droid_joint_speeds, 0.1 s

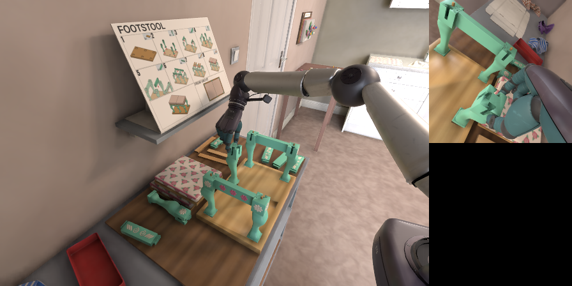R joints 54 70 43 42 -6 92 -108, 557 -301 220, -5 2 -100, 19 98 1, 19, tips 17 24 124, 14 70 125, 6 45 63, -10 43 56, -22 42 51. Torso joints 742. Base. Camera 389 325 659, 30 -78 -55, -93 -36 1

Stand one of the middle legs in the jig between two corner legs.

[0.00, 0.00, 0.00, -0.01, 0.00, 0.00, 0.00, 0.96, -0.015, -0.009, 0.010, 0.004, -0.009, -0.003, 0.000, 0.000, 0.000, 0.000, 0.000, 0.000, 0.000, 0.000, 0.000, 0.000, 0.000, 0.000, 0.00]
